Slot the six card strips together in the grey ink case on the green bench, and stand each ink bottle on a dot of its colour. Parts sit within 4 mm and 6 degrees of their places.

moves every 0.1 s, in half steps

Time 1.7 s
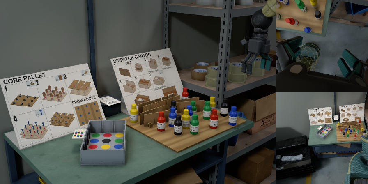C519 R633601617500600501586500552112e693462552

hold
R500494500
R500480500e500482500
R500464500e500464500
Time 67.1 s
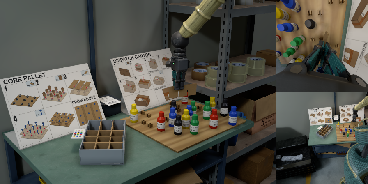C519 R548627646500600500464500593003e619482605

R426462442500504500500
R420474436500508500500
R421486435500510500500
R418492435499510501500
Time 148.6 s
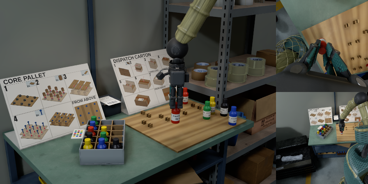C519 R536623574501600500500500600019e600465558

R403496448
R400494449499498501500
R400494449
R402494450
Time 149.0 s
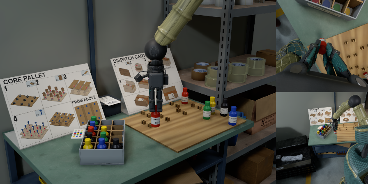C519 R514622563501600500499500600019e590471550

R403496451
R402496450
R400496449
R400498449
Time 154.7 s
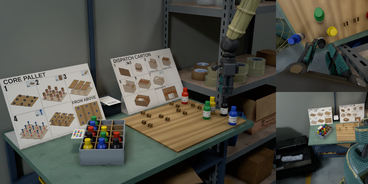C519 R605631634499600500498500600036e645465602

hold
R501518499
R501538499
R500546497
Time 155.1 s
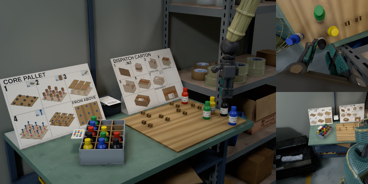C519 R605635634500600500499500600036e642468604

R499538499
R500520497
R500504497500500500500
hold
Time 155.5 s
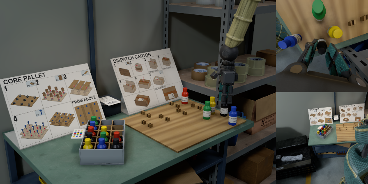C519 R605641634500600500499500600036e639471606

R500498500500500500479
hold
hold
hold
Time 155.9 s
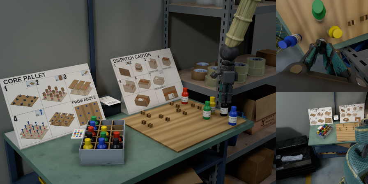C519 R605641634500600500498500600020e639471606

R500496497
R499476499
R499450499
R496420496
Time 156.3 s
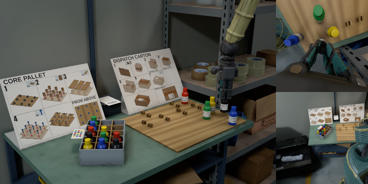C519 R605633634500600500499500600019e642468604

R491400492
R477396487
R458406480
R437430471
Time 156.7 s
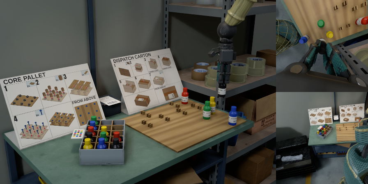C519 R598612631500600500498500600019e651456592

R421452465
R409478459
R401496454
R398508454
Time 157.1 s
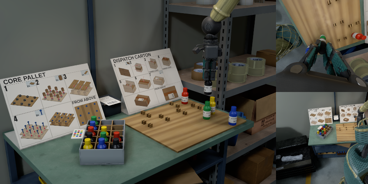C519 R578608622501600500499500600019e641454584

R398510454
R401510454
R401510454
R399510453
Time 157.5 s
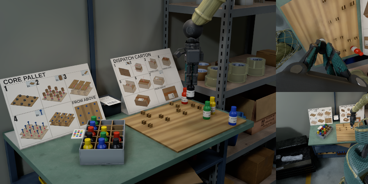C519 R556610612501600500499500600019e624459579

R399510453
R401510454
R401508454
R399508456
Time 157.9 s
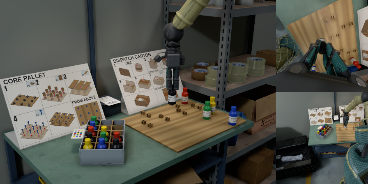C519 R535612602501600500499500600019e609465573

R398510454
R399510453
R401510454
R401510454
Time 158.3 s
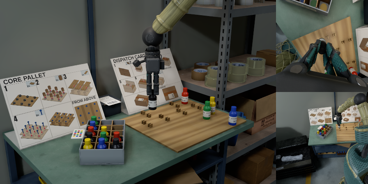C519 R512615592501600500499500600019e595473566

R401510454
R399508456
R401510454
R401512454
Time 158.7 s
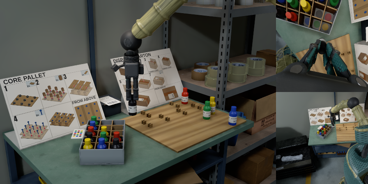C519 R491617582501600500499500600019e582483559

R401512454
R401512454
R406514457
R425516466
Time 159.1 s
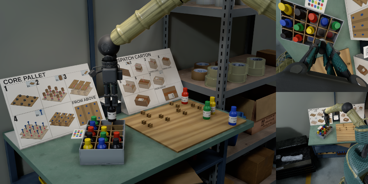C519 R470620572501600500499500600019e570498552

R448516476
R475510488
R494502497
hold
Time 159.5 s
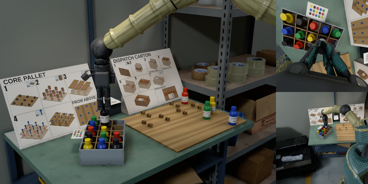C519 R465622570500600500499500600019e566504550

hold
R501514499
R503532500501500501500
R503550500
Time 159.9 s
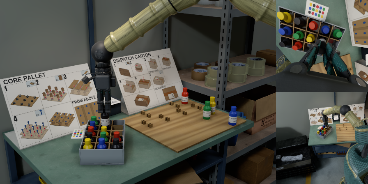C519 R465626570499600501499499600019e565505550

R501560499
R501560499
R500550500
R501536499
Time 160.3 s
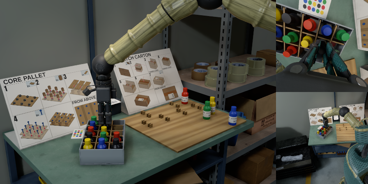C519 R465639570500600501499499600019e562513551

R501522499500500500516
R501510499
R500504500
hold
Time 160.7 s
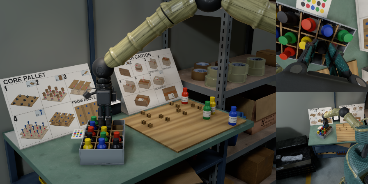C519 R465641570500600501499499600036e562515551

hold
hold
R500476500
R504454501
R527446506
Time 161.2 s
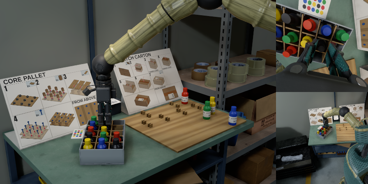C519 R465636570499600501499499600036e563511551

R556452513
R583464522
R601478526
R609488527
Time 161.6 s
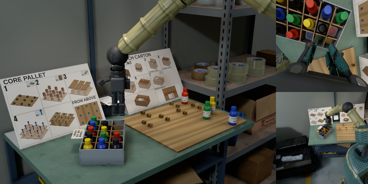C519 R482628574499600501499499600036e572495554

R609492530
R609496530
R610498531
R610498528
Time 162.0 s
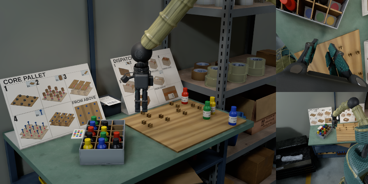C519 R505628581499600501499499600036e584482560

R610498528
R607500529
R607500529
R609500530
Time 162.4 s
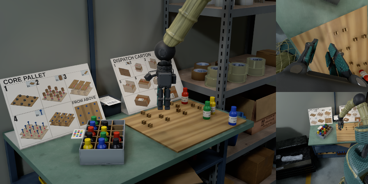C519 R526628586499600500499499600036e595472566

R610500528
R610500528
R607500529
R609500530500500497500
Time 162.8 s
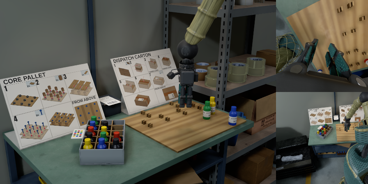C519 R553628593499600500499500600036e607466572

R610500528
R610500528
R609500530
R607502529
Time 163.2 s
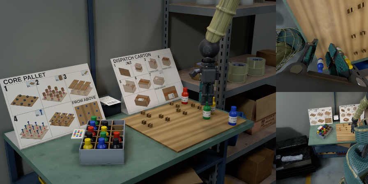C519 R574628599499600500498500600036e620461579

R609502530
R609504530
R603506527
R586510522
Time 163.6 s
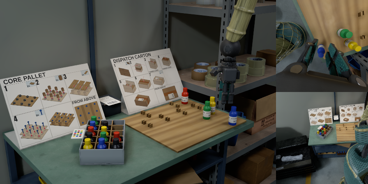C519 R601630606499600500498500600036e633458586

R557510515
R529506507
R507502504
R500500500
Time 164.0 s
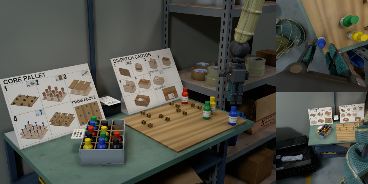C519 R609631608500600500498500600036e636458588

hold
R499502499
R500518497
R501536496
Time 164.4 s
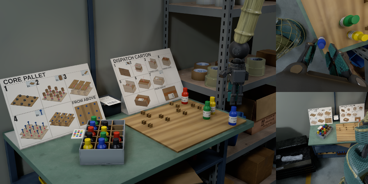C519 R609633608500600500499500600036e634460589

R500544497
R500538500
R501522499
hold
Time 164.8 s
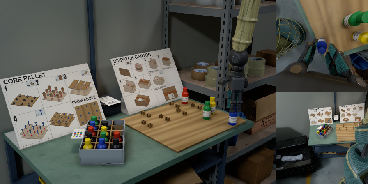C519 R609641607500600500499500600036e628466592

hold
R500498500500500500479
hold
hold
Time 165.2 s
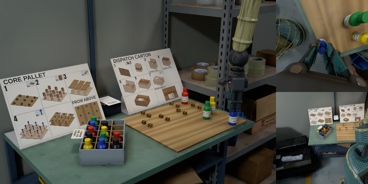C519 R609640607500600500498500600020e628465592

hold
R500496497
R499478499
R496456499
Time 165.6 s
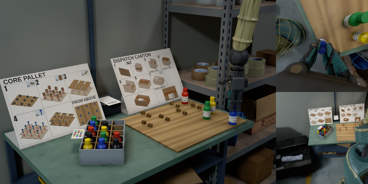C519 R609639607500600500499500600019e629464591

R483446492
R461446483
R432456473
R410470465
